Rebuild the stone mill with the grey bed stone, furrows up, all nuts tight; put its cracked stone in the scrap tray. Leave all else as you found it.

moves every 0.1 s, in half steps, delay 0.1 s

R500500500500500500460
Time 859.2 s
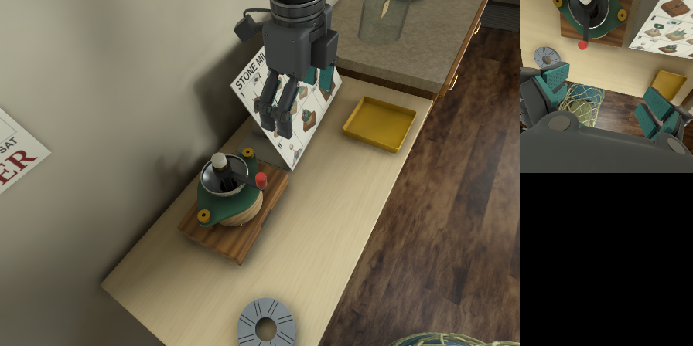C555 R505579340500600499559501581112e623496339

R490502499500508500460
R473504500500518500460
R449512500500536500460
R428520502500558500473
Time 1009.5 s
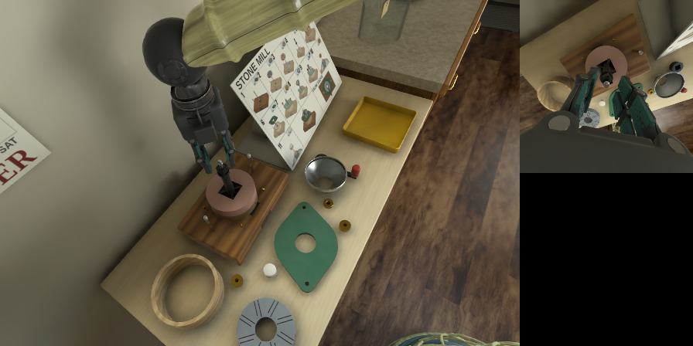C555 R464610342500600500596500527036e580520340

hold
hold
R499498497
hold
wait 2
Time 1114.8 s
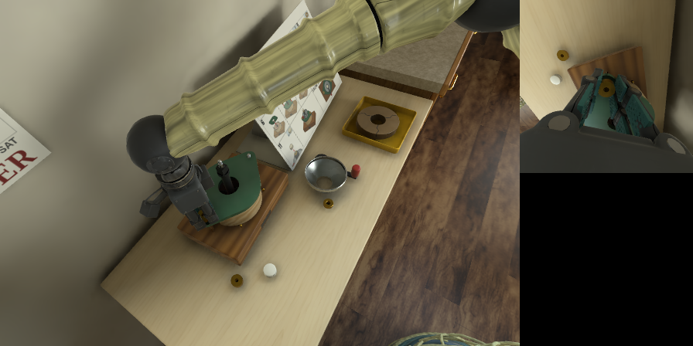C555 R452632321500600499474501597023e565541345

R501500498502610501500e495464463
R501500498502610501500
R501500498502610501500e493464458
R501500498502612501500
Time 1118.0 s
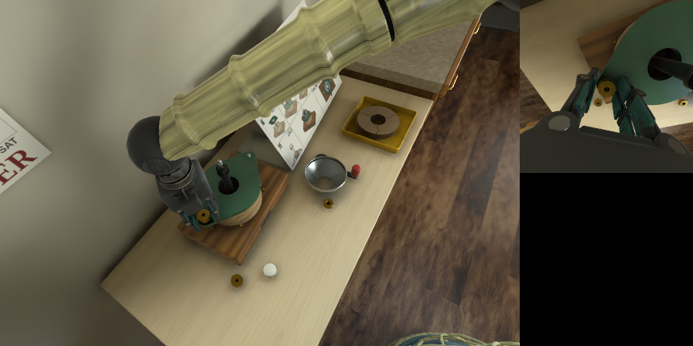C555 R452633321500600500581500559033e563530332

R501500498500388500500
R501500498498388499500
R498500499498388499500e505538542
R500500500500388500500
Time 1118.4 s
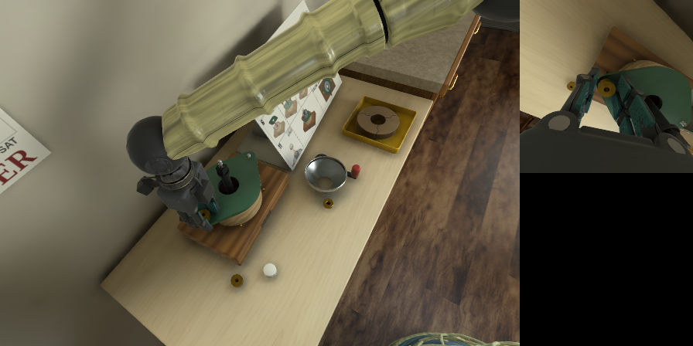C555 R452632321500600500509500600033e565538342

R500502500500390500500e505538535
R501500498500394500500
R501500498501394498500e501536528
R500498500501392498500
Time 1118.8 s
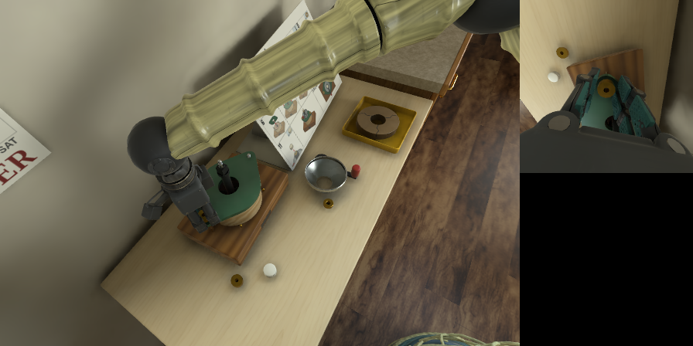C555 R452632321500600500433500574033e565546349

R500502500498392499500e502536526
R500500500498404499486
R500500500500444500500
R501498498500482500500
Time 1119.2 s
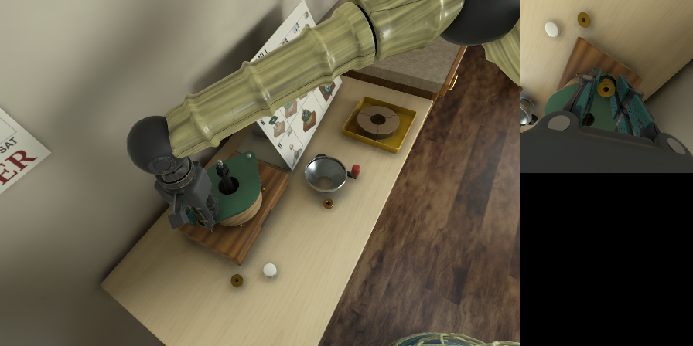C555 R452633322500600500402500518024e566551353

hold
R501500498500510500500
R501500498500550500495e498490493
R501500498500590500500
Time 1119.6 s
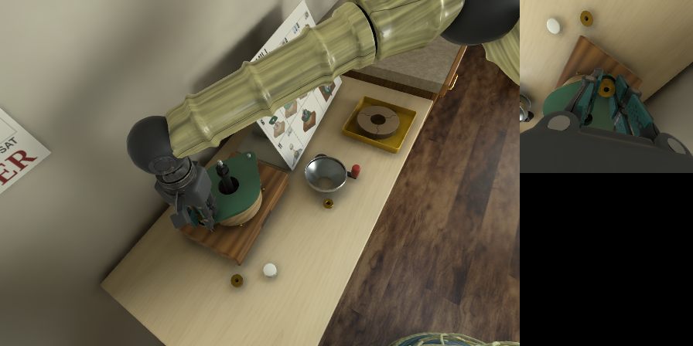C555 R452633322500600500406500533024e566550352

R499500497502604501500e499470479
R499500497502606501500
R499500497500606500500
R501500498502608501500e497466470
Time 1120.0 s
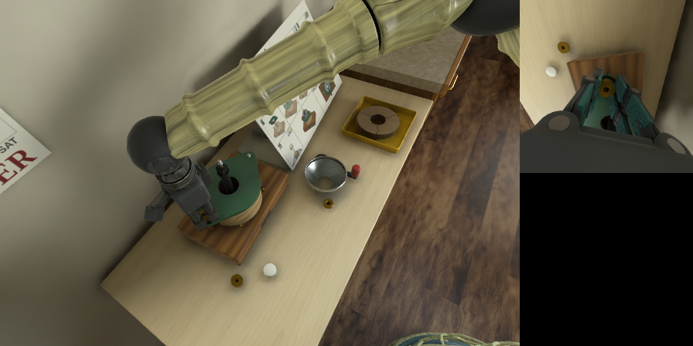C555 R452633321500600499458501591023e565543347

R501500498502608501500
R500500500502606501500e496466467
R501500498502608501500
R501500498502612501500e493464458
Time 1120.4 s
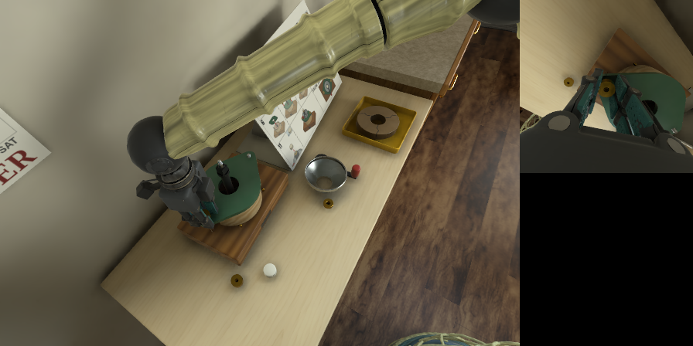C555 R452633321500600500538500593023e564535339

R501500498502612501500
R501500498502612501500
R501500498502612501500e489466448
R501500498502612501500
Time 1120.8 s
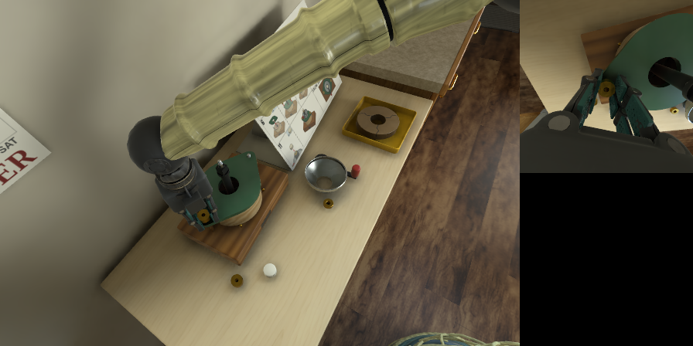C555 R452633321500600500595500533023e563528329

R500500500500612500500
R500500500500612500500e486474441
R501500498503614499500
R501500498503612499500e486478434
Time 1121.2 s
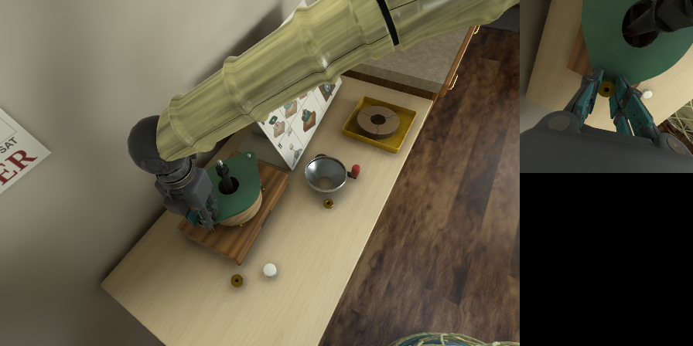C555 R452633321500600499586500450023e560522316

R501500498503612499500
R500500500502610501500e484486434
R500498500502578501500
R500498500502532501500
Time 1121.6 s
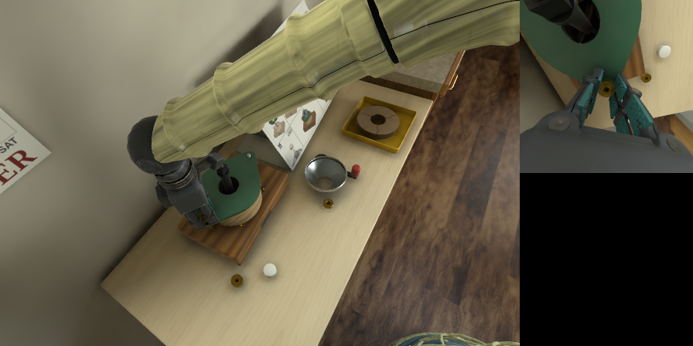C555 R452633321500600499529499404023e557519304

hold
hold
R500498500502500501512
hold
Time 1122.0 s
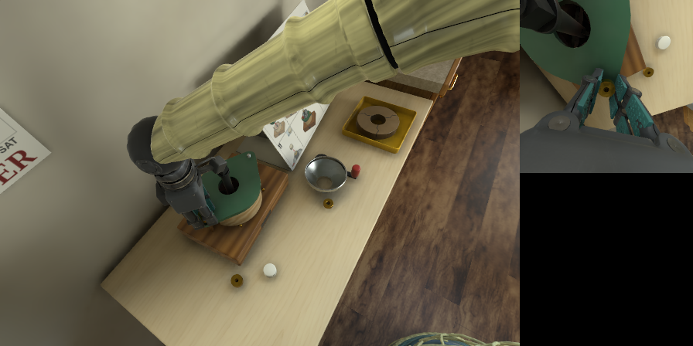C555 R452633321500600500526500403025e557519303

hold
R501500498
R501496498
R501480498
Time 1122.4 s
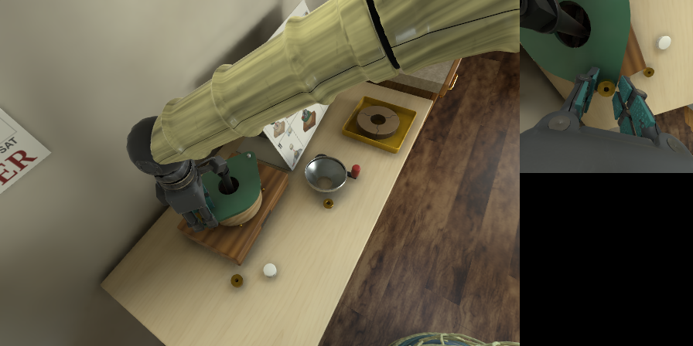C555 R452632321500600500526500403035e557518302

R501464498500498500500
R504454493500490500500
R512454481498478499500
R522462463498462499500e531472508
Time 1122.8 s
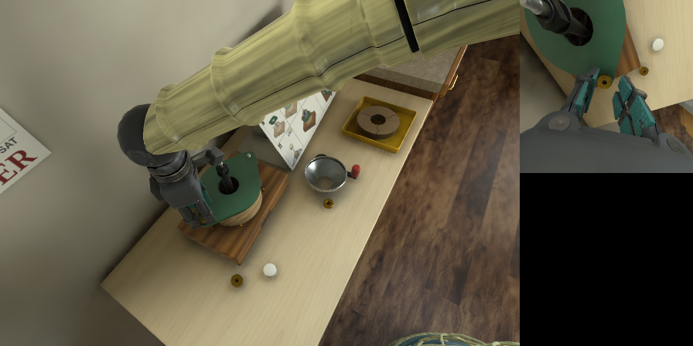C555 R453623319500600500534500406035e561514301

R532478447501448498500e533470509
R539500433501436498500e530474510
R541526425500428500500e522486516
R538550428498426499500e510500520
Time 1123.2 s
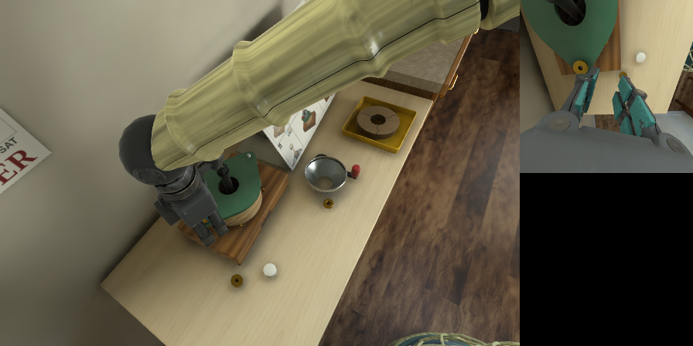C555 R461623305500600501573501432035e568509304

R533568437499426497500e495516528
R522584450498428499500
R514592464498430499500
R504594480498436499500
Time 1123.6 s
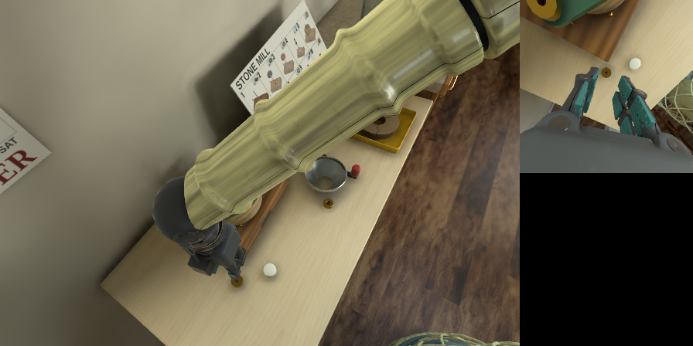C555 R467641294500600500598500480035e564514310

R499586491498446499500e465556537
R494566500500466500500e474546529
R495542503500484500500
R497518501
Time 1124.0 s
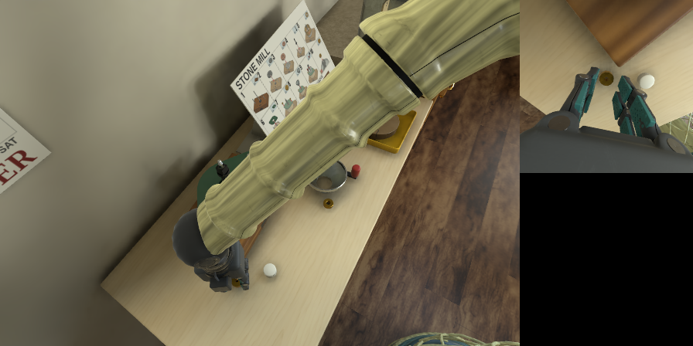C555 R466656293500600500600500509035e558524316

R500504500
hold
hold
R501514503
R501530504
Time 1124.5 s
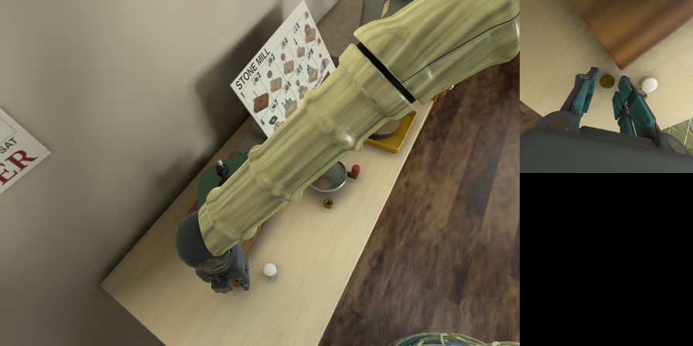C555 R466657293500600500600500509035e557525316

R501534503
R500528500500498500484
R501514498
hold
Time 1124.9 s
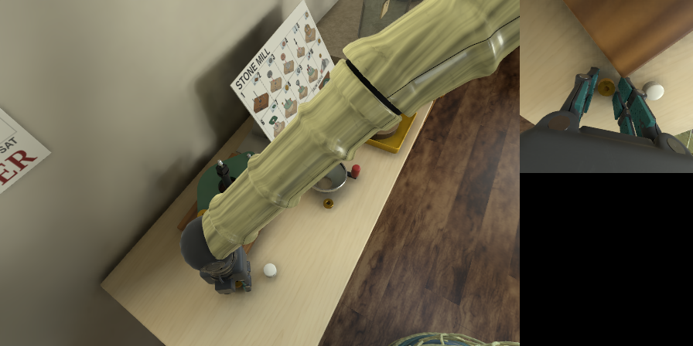C555 R466663294500600500600500509035e555528316

R500500500
hold
hold
hold
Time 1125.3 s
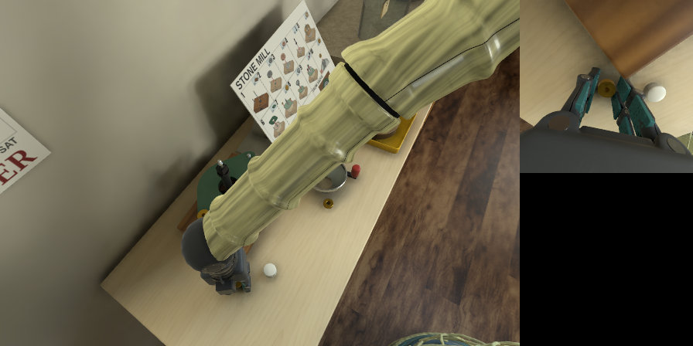C555 R466663294500600500600500509025e555528316

hold
R500498500500500500493
R500482500
R503462499500498500500e517480506
R517442499500486500500e534468517
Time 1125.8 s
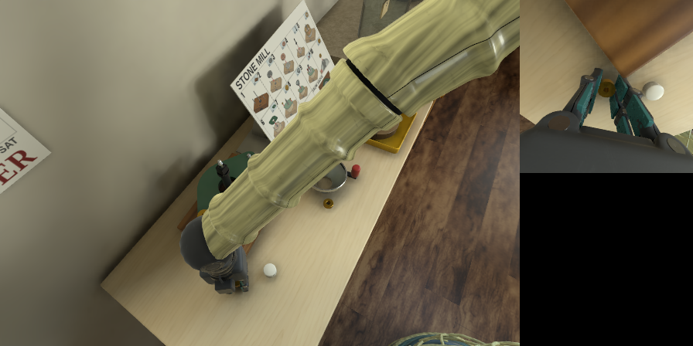C555 R466659294500600500599500510025e557526316

R535430501500468500504e550460529
R548420507500452500500e567458545
R556414516500440500500e578464559
R555414531499428497500e582476573
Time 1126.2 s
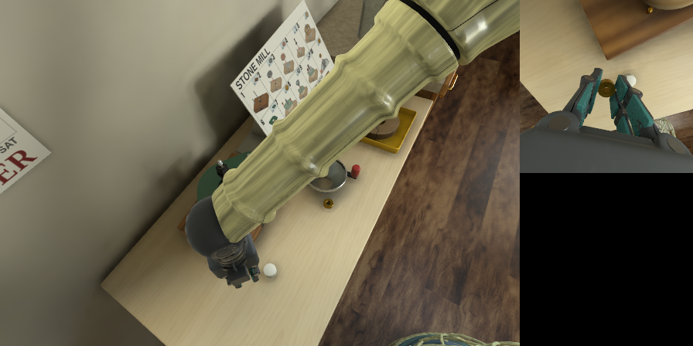C555 R476643296499600500591501542025e571517325

R551416544499420497500e580490583
R540428559499416497500e574508589
R527440572501414498500e566524589
R515454583501412498500e554538587
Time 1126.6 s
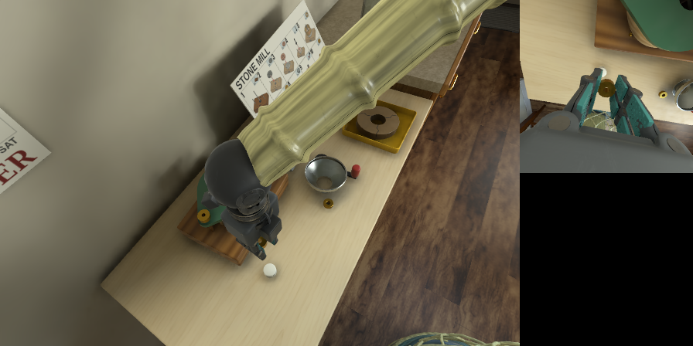C555 R485626308499600500548500588025e587517344

R505464590501412498500e543548581
R494476597501414498500e531554573
R486488603501414498500e521558564
R479496605500414500500e514560555
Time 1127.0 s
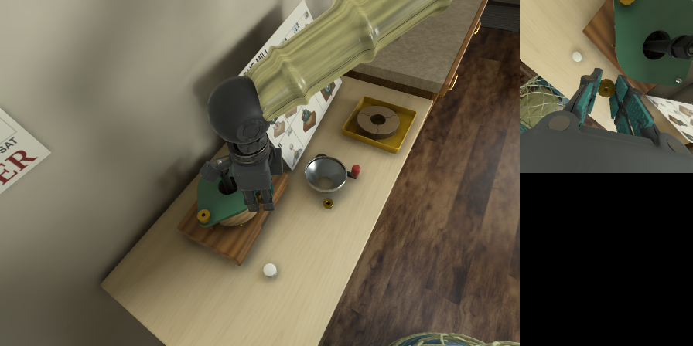C555 R484621329500600500484500599025e595529360

R475504603500414500500e505562548
R474512599500416500500e499562542
R474518594502418501500e495560534
R475524584502420501500e491558529
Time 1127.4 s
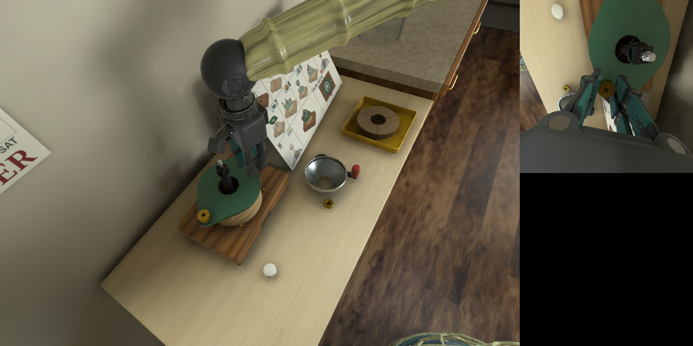C555 R478623352500600499428501570025e595543370

R481528572502428501500e491550522
R487530546502450501500e493536515
R493530521500476500500
R496518505500490500500
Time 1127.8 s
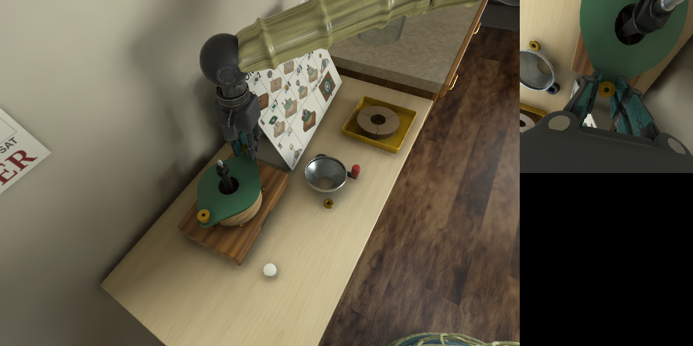C555 R476630363500600500408501538025e593551373

hold
R501500498502500501500
R501500498
hold
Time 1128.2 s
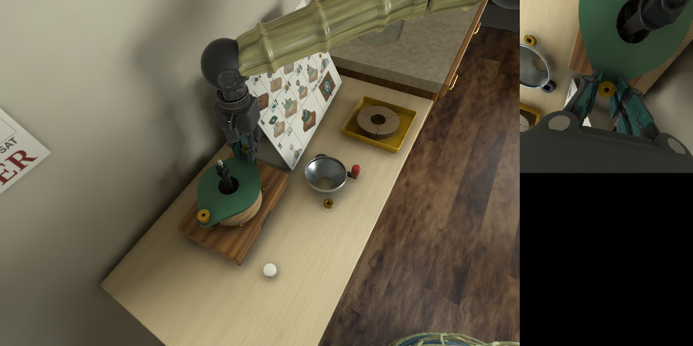C555 R475630363500600500407500537025e593552373

R501500498
R503502499
R503504499
R503506499500506500500
R501510498500540500500
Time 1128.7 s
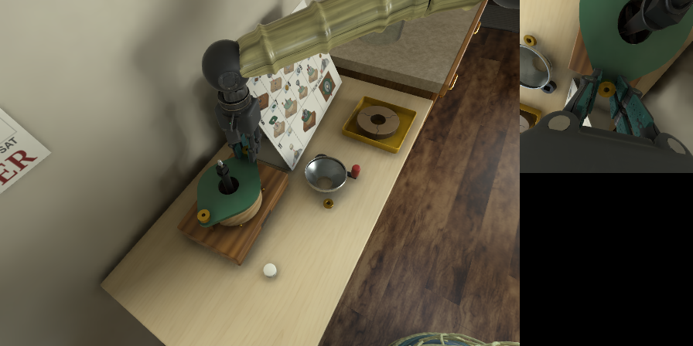C555 R476631363500600500407500537025e593552374

R499510497499580502500e497484491
R501508498499600502500e495480488
R500508500500604500500e495476484
R500508500500604500500e492472480
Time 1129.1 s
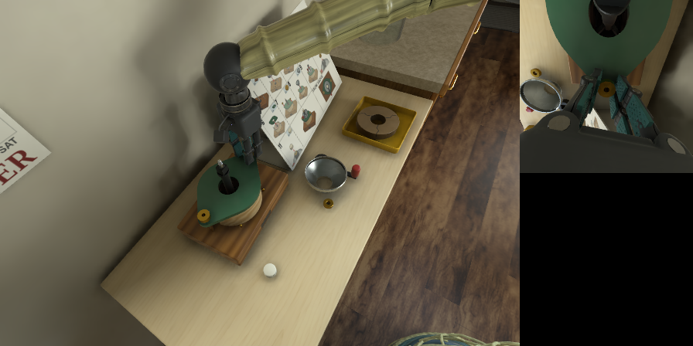C555 R476632363499600500444500583025e593547371

R500508500500604500500e492472480
R500506500500606500500e490472478
R500506500500608500500
R500506500501610498500e486466470
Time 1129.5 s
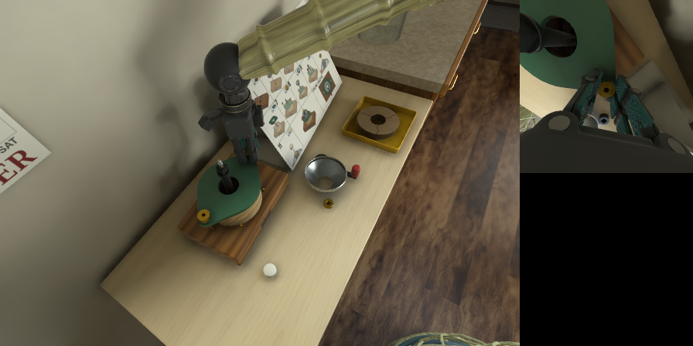C555 R476632363499600500520500598024e591540366

R500506500501610498500
R500506500500610500500e485466468
R500506500502610501500
R500506500500610500504e483466461
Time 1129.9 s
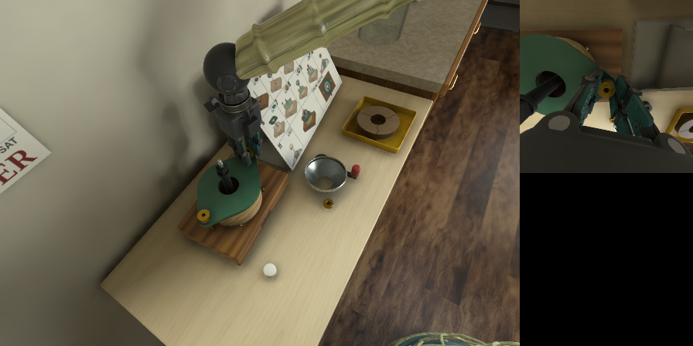C555 R476632363500600500586501551024e588532358

R501506498500610500500e481468460
R501504498501612498500
R501504498501612498500e478466451
R501502498503610499500
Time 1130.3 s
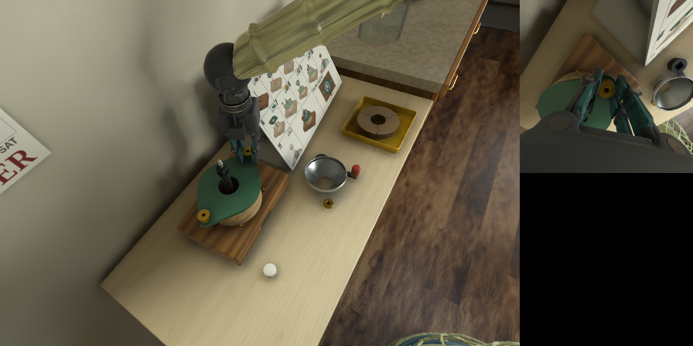C555 R475632363500600499595500470024e584524349

R503502499503610499500e476468446
R503500499502612501500
R503498499500612500500
R503496499501606498500e472476438
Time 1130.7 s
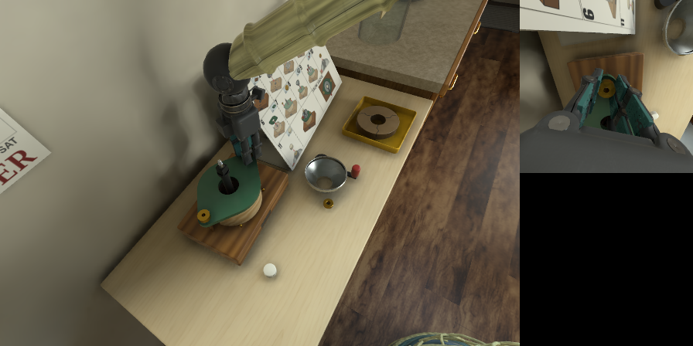C555 R475632363499600499542500409024e578518336

R501494498503566499500
hold
R503494499500504500500
hold
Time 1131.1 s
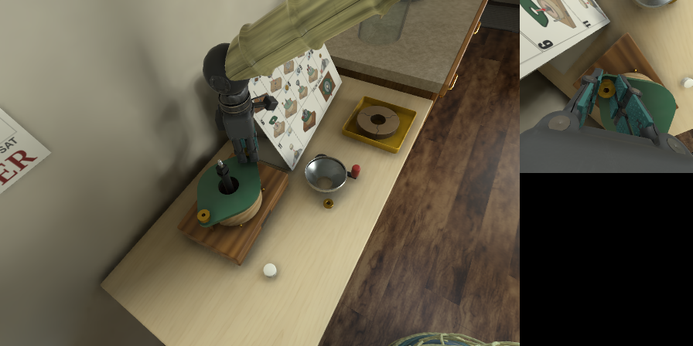C555 R475632363500600500503500400024e576516331

R501498498
hold
hold
hold
